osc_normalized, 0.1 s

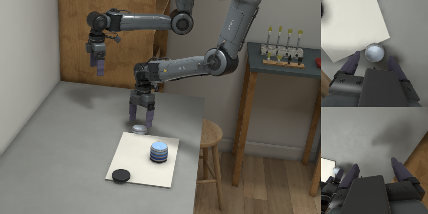R 400 -294 186, 0 0 -100, 0 -100 0, 94. L 290 -32 51, 8 13 -99, 42 -90 -9, 82. Base. Camera 942 1571 1009, -37 -81 -46, -92 38 7

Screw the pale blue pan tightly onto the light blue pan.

[0.000, 0.000, 0.000, 0.000, 0.000, 0.000, -1.00, 0.007, 0.008, -0.048, 0.000, 0.000, 0.000, -0.74, 0.000, 0.000, 0.000]
